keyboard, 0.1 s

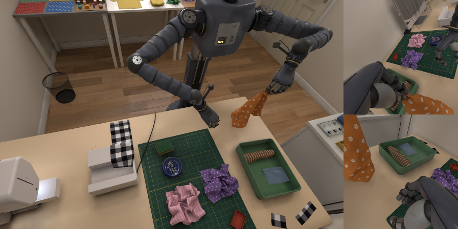R 288 785 550, 25 91 34, 70 7 -71, 34, tips 15 22 124, 21 72 126, 4 71 126, -12 72 122, -28 74 109. L 528 575 594, -15 99 1, 38 5 92, 0, tips 12 -44 125, 22 -49 125, 4 -54 127, -13 -47 121, -28 -49 110. Base. Camera 1677, 6 81 58, 100 -8 0

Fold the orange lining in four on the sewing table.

L> e3 l1
